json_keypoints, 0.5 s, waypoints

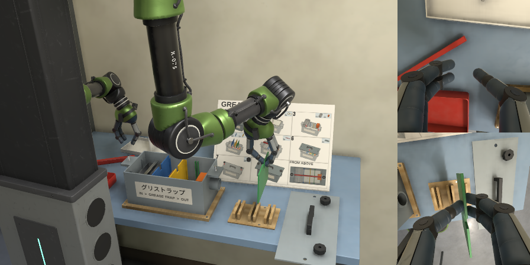R 415 -339 193, 13 -13 -98, 8 -99 14, 0, tips 0 -6 144, 12 8 146, -12 8 146. L 543 256 116, 6 12 -99, 0 -99 -12, 28, tips 0 23 146, 12 -22 147, -12 -22 147. Base. Camera -701 -666 831, 82 40 -42, 41 -91 -6
{"right": {"points": [398.7, -323.7, 311.4, 413.9, -329.1, 192.0, 415.4, -348.8, 194.8], "thumb": [0.0, -6.3, 144.2], "index": [11.5, 8.0, 146.0], "middle": [-11.5, 7.8, 146.4]}, "left": {"points": [535.0, 242.0, 235.1, 542.4, 232.4, 113.3, 542.6, 280.3, 119.1], "thumb": [0.0, 23.5, 145.8], "index": [11.5, -22.0, 146.9], "middle": [-11.5, -21.7, 146.7]}, "base": [0.0, 0.0, 0.000]}

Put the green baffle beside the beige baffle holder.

{"right": {"points": [397.0, -346.4, 252.2, 412.0, -352.6, 132.9, 413.6, -372.8, 135.9], "thumb": [0.0, 23.7, 122.8], "index": [11.5, -17.2, 131.7], "middle": [-11.5, -18.5, 131.2]}, "left": {"points": [558.9, 195.7, 251.6, 574.0, 198.6, 130.1, 533.9, 225.8, 135.5], "thumb": [0.0, 23.4, 145.8], "index": [11.5, -22.5, 146.9], "middle": [-11.5, -21.8, 146.7]}, "base": [-0.1, 0.0, 0.000]}
